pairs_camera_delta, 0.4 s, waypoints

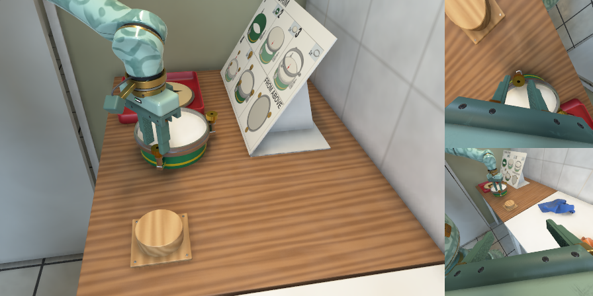R -210 204 109, 36 -13 92, 93 13 -34, 110. L -130 -11 691, 0 78 63, -75 -41 51, 36. Base. Camera 504, 0 -79 -62

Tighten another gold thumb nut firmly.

R: position x=-1 y=+0 z=+0 | L: position x=-5 y=-23 z=+0 rotation rx=+0.0 ry=-25.5 rz=-20.5 | base forward=+0 left=+0 turn_left=+0.0
